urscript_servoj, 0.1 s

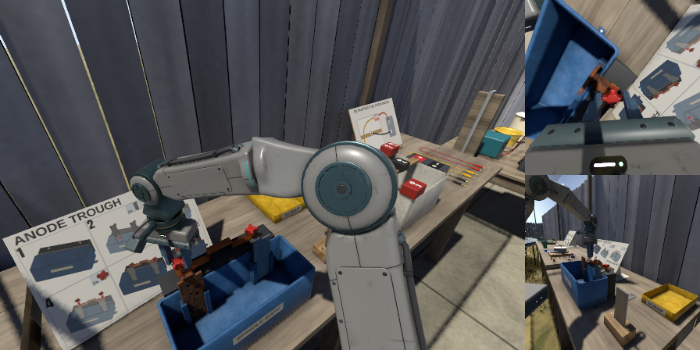R joints -10 30 55 95 -26 69 -100, 385 381 174, 0 -1 -100, 15 99 -1, 37. Torso joints 432. Base. Camera 14 155 657, 84 6 -53, 7 -100 0
servoj([-0.1779, 0.5256, 0.9592, 1.6568, -0.4547, 1.2093, -1.7496])
rq_move(169)
set_torso([0.432])
set_base([0.000, 0.000, 0.0000])

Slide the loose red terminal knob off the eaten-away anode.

servoj([-0.2861, 0.4949, 0.8534, 1.6447, -0.3919, 1.1913, -1.3357])
rq_move(191)
set_base([0.000, 0.000, 0.0001])
